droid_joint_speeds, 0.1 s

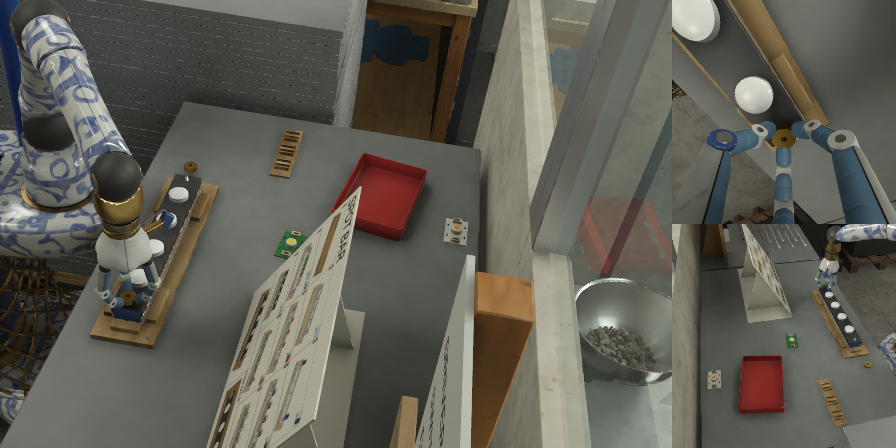R joints 66 22 13 92 -5 66 14, 322 -394 72, 1 -1 -100, 40 -92 1, 21, tips 0 -19 147, 15 9 146, -17 9 146. Torso joints 408. Base. Camera 653 -1353 1110, 0 76 -65, 99 8 10

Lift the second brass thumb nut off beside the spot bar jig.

[0.15, 0.03, 0.27, -0.02, -0.23, 0.05, -1.78, 0.95, 0.000, 0.000, 0.000, 0.000, 0.000, 0.000, 0.000, 0.000, 0.000, 0.000, 0.000, 0.000, 0.00]
